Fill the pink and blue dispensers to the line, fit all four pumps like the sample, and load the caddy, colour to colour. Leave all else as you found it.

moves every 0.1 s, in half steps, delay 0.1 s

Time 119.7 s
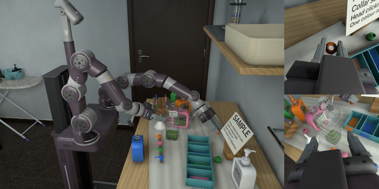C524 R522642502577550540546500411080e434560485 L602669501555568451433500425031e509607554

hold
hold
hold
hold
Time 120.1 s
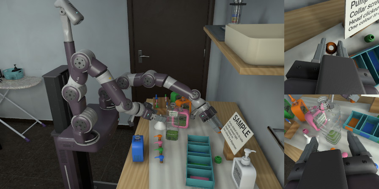C524 R522642502577550540546500411080e434560485 L602668501555568451433500425031e509607554

L500498500
L498498498
hold
hold
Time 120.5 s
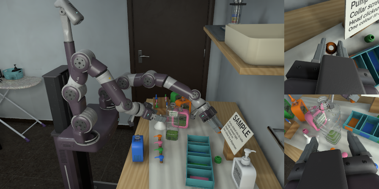C524 R522642502577550540546500411080e434560485 L602668501554568451433500425031e509607554

hold
R498496500 L498494502
R498488500e504490500 L498488502e502490500
R498478502e504478500 L498476502e502478500
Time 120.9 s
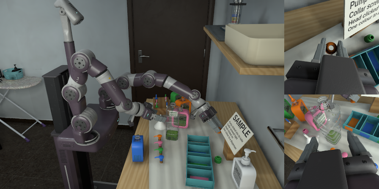C524 R522642502577550540546500411080e434560485 L602668500555568451433500425031e509607554

R498466502e504468500 L498466500e502468500
R498458500e502460500 L498458500e502462500
R498448500e498454500 L498448500e502454500
R498440502e494450500 L498442502e500450500
